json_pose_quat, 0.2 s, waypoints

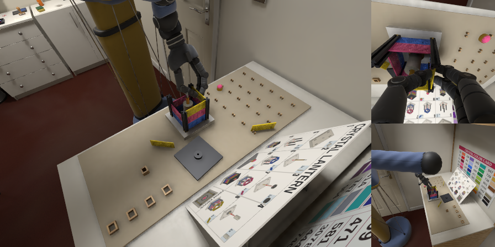R 655 -267 1012, 46 -5 -89, 27 96 8, 0, tips 0 -12 176, 15 10 177, -15 10 178. Base. Camera 952 -676 1472, -41 45 -79, 80 60 -7
{"arm": {"position": [0.655, -0.267, 1.012], "rotation": [0.236, 0.144, 0.961, 0.008], "gripper": 0.000, "thumb": [0.000, -0.012, 0.176], "index": [0.015, 0.010, 0.177], "middle": [-0.015, 0.010, 0.178]}, "base": [0.000, 0.000, 0.000]}

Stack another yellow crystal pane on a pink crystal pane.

{"arm": {"position": [0.656, -0.267, 1.011], "gripper": 0.003, "thumb": [0.000, -0.014, 0.175], "index": [0.015, 0.012, 0.177], "middle": [-0.015, 0.011, 0.178]}}
